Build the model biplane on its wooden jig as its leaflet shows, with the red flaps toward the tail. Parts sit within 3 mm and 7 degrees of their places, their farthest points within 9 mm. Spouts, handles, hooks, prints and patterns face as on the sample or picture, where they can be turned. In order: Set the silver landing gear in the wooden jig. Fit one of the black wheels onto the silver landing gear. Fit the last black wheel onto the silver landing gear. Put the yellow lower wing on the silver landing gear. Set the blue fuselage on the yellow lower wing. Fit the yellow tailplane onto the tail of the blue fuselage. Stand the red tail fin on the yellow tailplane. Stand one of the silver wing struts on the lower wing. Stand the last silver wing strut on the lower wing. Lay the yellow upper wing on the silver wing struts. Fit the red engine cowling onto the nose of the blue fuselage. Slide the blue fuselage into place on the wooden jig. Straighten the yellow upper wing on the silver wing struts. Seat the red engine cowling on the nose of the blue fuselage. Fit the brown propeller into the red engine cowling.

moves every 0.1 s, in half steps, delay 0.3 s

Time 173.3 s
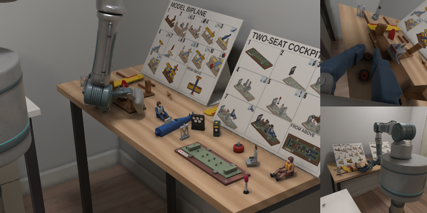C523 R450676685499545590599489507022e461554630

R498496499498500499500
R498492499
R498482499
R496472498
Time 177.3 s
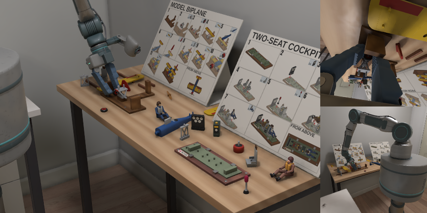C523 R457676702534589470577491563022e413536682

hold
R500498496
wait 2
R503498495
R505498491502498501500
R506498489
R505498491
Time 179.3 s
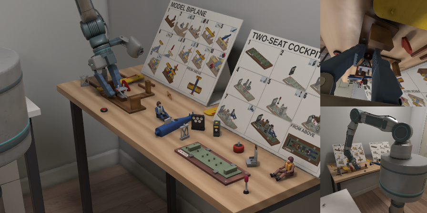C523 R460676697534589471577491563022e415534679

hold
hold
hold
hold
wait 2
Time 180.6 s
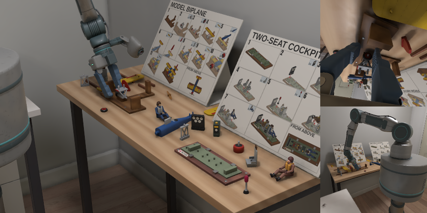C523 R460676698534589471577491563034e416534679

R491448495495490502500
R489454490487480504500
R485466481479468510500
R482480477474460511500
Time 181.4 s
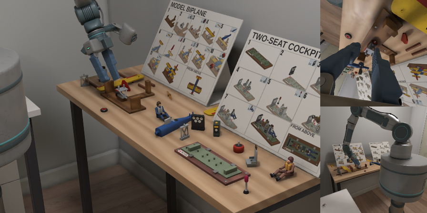C523 R456661695536587467561505579034e411522677

R484498469465450516500
R485498472467452516500
R485496472464454517500
R487496473464454517500
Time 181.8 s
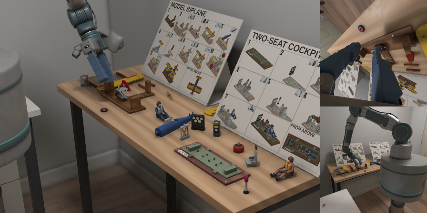C523 R453661689540582459527532591034e407523679

R488498471463454519500
R489496474463454519500
R488494476463454519500
R490494477461454518500
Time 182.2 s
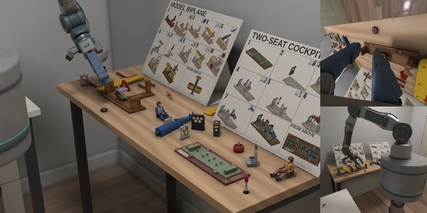C523 R450660684546576454490556582034e405524681

R491494478460456520500
R491496478460458520500
R493494478460458520500
R493494478459458519500
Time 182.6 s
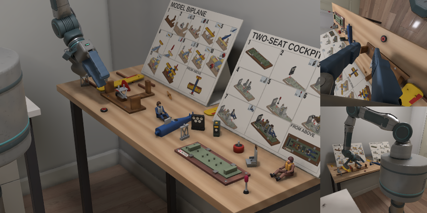C523 R447660680551570451460570559034e402526683

R494492481459458519500
R494494481458458521500
R495492484458460521500
R495494484457460518500
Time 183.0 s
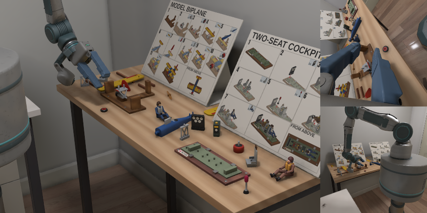C523 R446659675559562448434574514034e399528685

R494494486455462517500
R496494487454462519500
R497494489454462519500
R498496487454462519500
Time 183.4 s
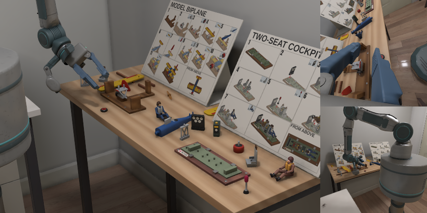C523 R444658672566555449427561470034e396531687

R497496489453464516500
R497500492453466516500
R499506493456468515500
R500514491461472514500
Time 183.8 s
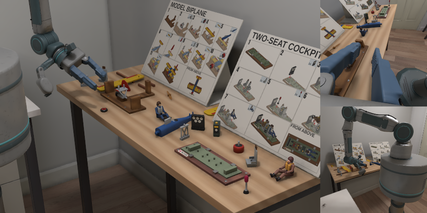C523 R444658670574547451434534433034e392534690

R502526492473480509500
R504540493481486506500
R505544494
R505538496497498501500
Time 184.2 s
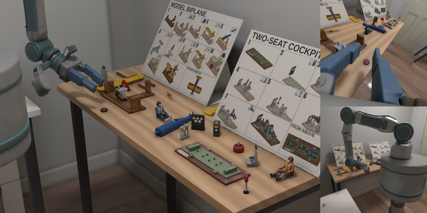C523 R443659669580540455450502413034e390539692

R502522496
R500506496
hold
hold
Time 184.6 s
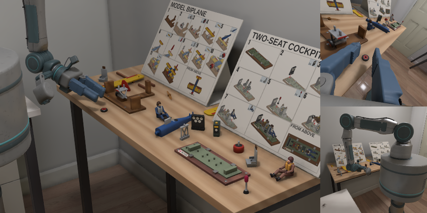C523 R444668668581538457456492411034e391549694

R507508495
R514518491
R516522490
R515520492
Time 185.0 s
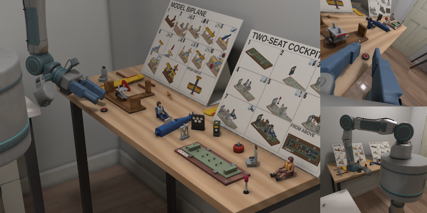C523 R444669668581539457456492411034e391550694

R512518490
R509516491502498501495
R507508495
R506502497
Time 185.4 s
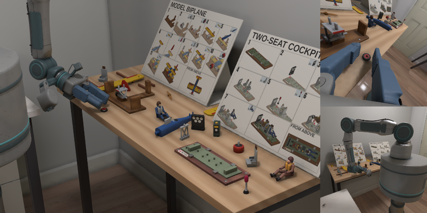C523 R447673667581539456456492411034e394555694

R504502497
R503502499
hold
R501502498500500500490
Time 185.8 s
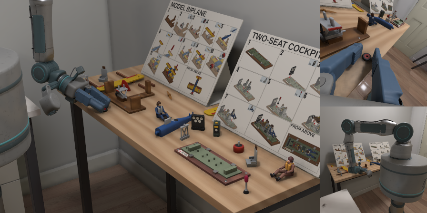C523 R449676666582539457457493410029e396557693

hold
hold
hold
R499500497500500500495
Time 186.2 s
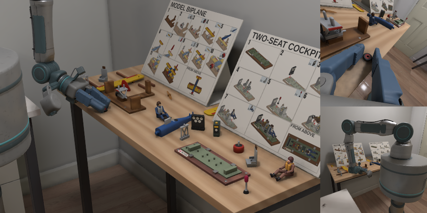C523 R449676666582539458457493410025e396557693

hold
hold
R499498497
R499492497
R499482497
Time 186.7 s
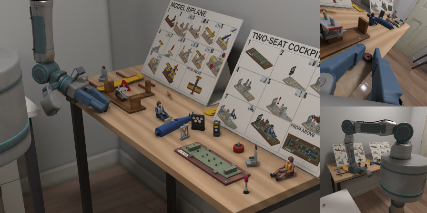C523 R449676666582539457456493410022e396558693

R499472497
R499460497502502501500
R500452496504502505500
R506444489511506514500
R511444479517510524500
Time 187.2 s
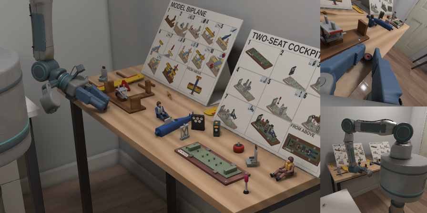C523 R449673666582539457457493410022e396554693

R525458461525516535500
R534476443530518542500
R540488440532520546500
R538496443534520547500
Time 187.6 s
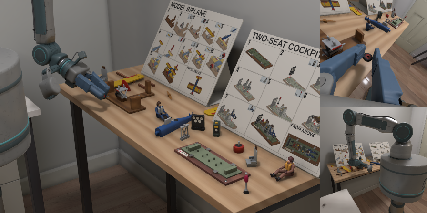C523 R450664665578547458455494411022e400537688

R539500455532520546500
R538500466530518542500
R533500488526516536500
R525500508522512527500
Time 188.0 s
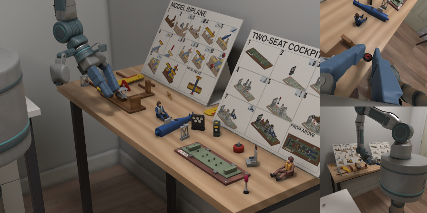C523 R458660652549579464443498418022e420515667

R516500522516508522500
R509500527515506519500
R504500527515508519500
R501500528515508519500
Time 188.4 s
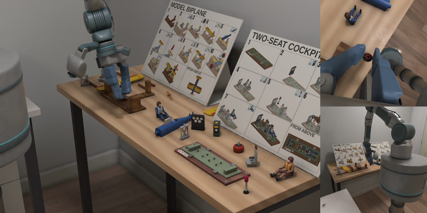C523 R466660649522595477435496424022e432508648

R500500531516508522500
R499500538517510524500
R497502548520512531500
R497506562526514536500
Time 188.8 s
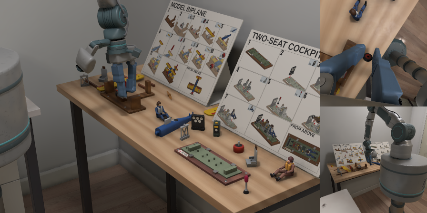C523 R468661655507599486431494428022e435509644

R497516571530516538500
R495526570530516538500
R495542549525514531500
R494552524520510522500
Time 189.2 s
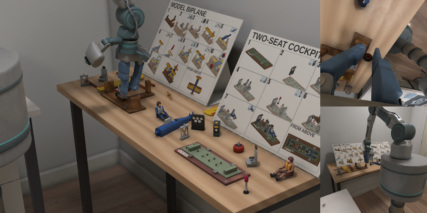C523 R468661663488599498428490432022e441514642

R493552505511506513500
R494542499
R494524499
hold
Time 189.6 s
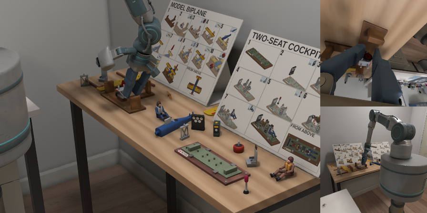C523 R468670676464591520424483437022e450529641

hold
R498498499
hold
R496498500
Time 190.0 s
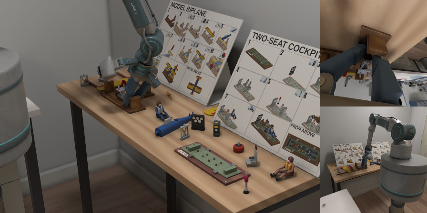C523 R468676676462590522424483437022e452535641

R493498501500498500500
R494498503
R493498505
R493498505
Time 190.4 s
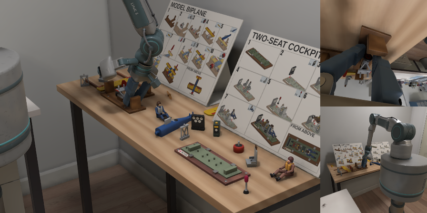C523 R468676676462590522424483437022e452535641

R493496505
R495496506
R495498506
R493498505
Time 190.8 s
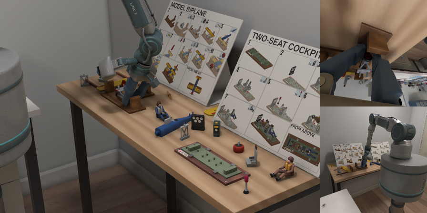C523 R467676677462590521424483437022e451535642

R492498507
R492498507
R492498507
hold
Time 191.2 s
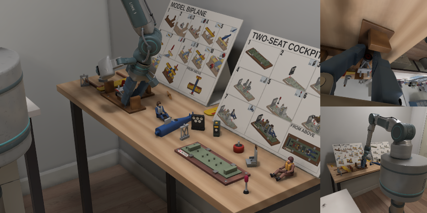C523 R466676678462590521424483437022e451535643

hold
hold
hold
hold
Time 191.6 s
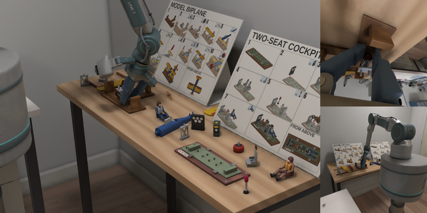C523 R465676680462590521424483437022e450535643

R495498502
hold
hold
R497498501
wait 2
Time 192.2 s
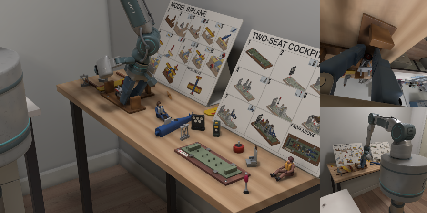C523 R465676680462590522424483437022e450535644

hold
R496498500501500498510
R495498502501500498508
hold
R497498501
hold
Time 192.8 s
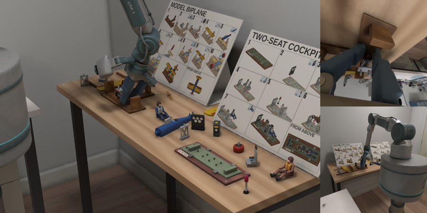C523 R464676680462590522424483437022e450535644

hold
hold
hold
R496498498
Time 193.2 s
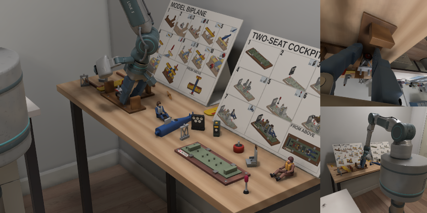C523 R464676680462590522424484437030e450535644

R495494497
R497484496
R501470494
R503456495
R502446496
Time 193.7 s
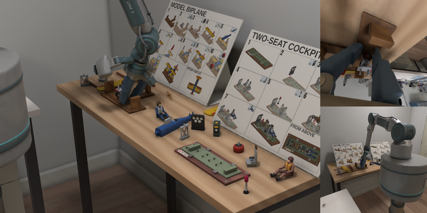C523 R464676680462590522424484437031e450534644

R500440500498498499500
R499442502495494497500
R500450504491486491500
R500458509486476484500
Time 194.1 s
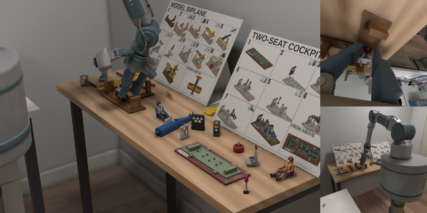C523 R465668679462590522424484437031e448528642

R498464517479468476500
R497466523475462469524
R499472529475458467500
R500476531475454465500
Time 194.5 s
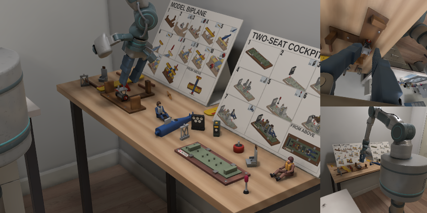C523 R465658680467593513430485431031e442518644

R500482534477454461500
R499486536480454460500
R499490538484452462500
R500492538486450461500
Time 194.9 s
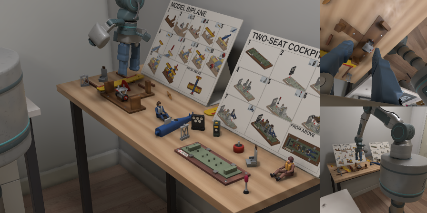C523 R465652684486599491446485417052e430512655

R501494541493448462500
R501498546495448466500
R498500546500448470500
R497504550504448475500
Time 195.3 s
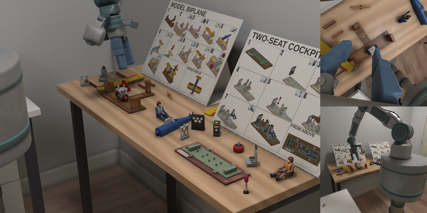C523 R465650693523595478477484404055e418511665

R497506550509450482500
R494512551511452488500
R492516550513454493500
R491522552513456500500
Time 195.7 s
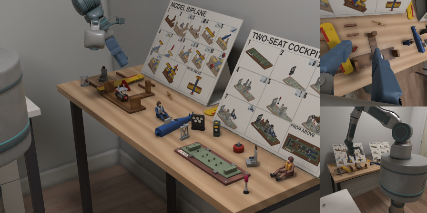C523 R465650704550586492511485402055e410511670

R489528551512458504500
R490534549511460506500
R492542546510464507500
R495546540507472508500
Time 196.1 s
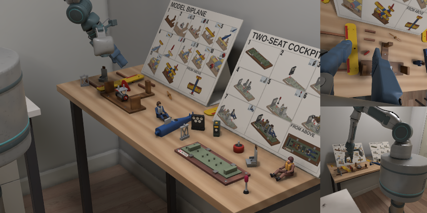C523 R464653714554583514539490408055e410514672

R500544530504482505500
R505536516502492501500
R504518505
R502502501
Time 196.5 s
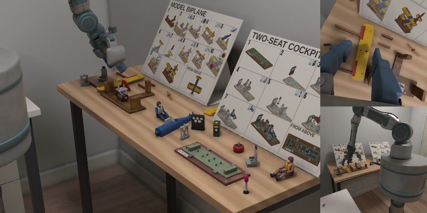C523 R462663726542584534564499423055e415522674

hold
hold
hold
hold
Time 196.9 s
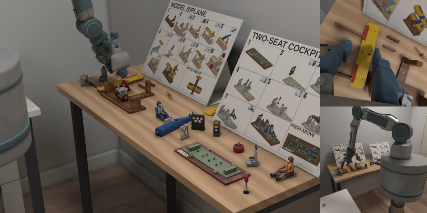C523 R463668729541584536567500426055e417526675

R502498496
hold
R502498496
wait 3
R501506498
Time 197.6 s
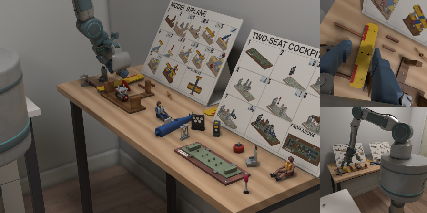C523 R463668728541584536567500426055e417527675

R504516500
R506524501
R507524504
R504522502
R504516502
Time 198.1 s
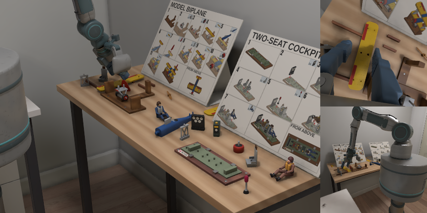C523 R464671729541584536567500426055e418529676

R502512501
R500506500
R499500502
R497498501
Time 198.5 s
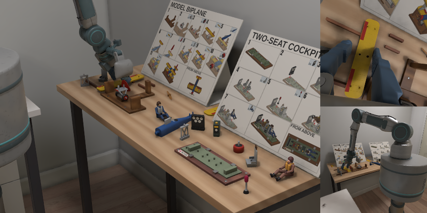C523 R465676729541584536567500426055e419533677

hold
hold
R499498497499500502485
hold
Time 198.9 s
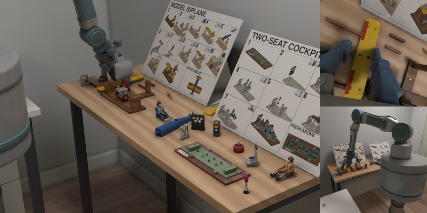C523 R465677730541584536567500426055e419535677

hold
hold
hold
R499496497501500498496
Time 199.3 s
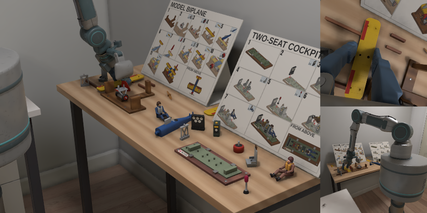C523 R465677730540584536567500426042e419535677

hold
hold
hold
R500494500
R500490500
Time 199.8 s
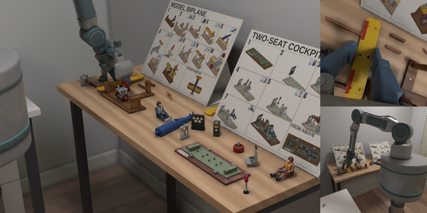C523 R465677730540584536567500426042e419535677

R499480497
R499472497
R499462497500502500500
R499454497499506502500
R502444496500516500500
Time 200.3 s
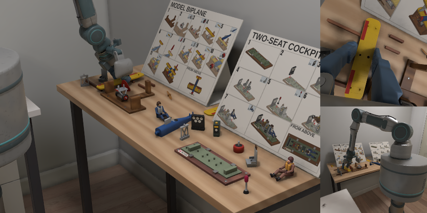C523 R465674730541584536567500426042e419533677

R503440495500524500500
R501442489500532500500
R500446482500538500500
R498450470500544500500
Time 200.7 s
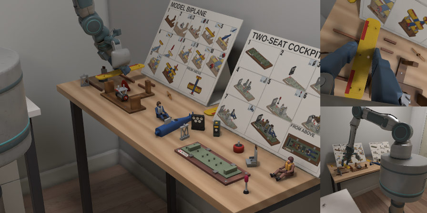C523 R465666730542584534563500422042e416525675

R497452453500552500500
R495462441499558502500
R493472431499562502500
R495482427497562501500
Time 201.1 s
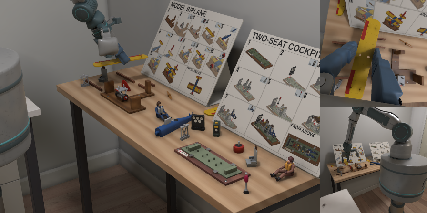C523 R465653725550584519535500406042e410517674

R495488427498562499500
R493494427500564500500
R491496426500564500500
R492498424499564502500
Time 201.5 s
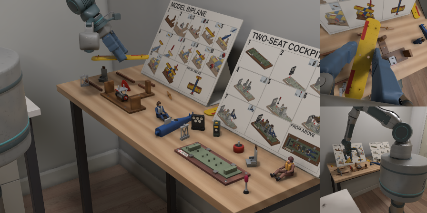C523 R464648713553585499497500400042e407512673

R490502423497562501500
R491512421498560499500
R490520425500554500500
R493534444500544500500
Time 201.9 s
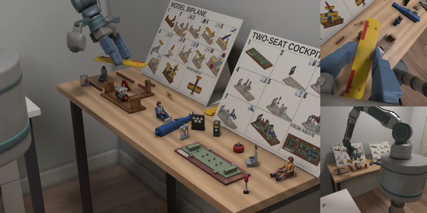C523 R462648696545585473448500415042e408512672

R494546468500534500500
R496548487500520500500
R497538494500508500500
R499520497
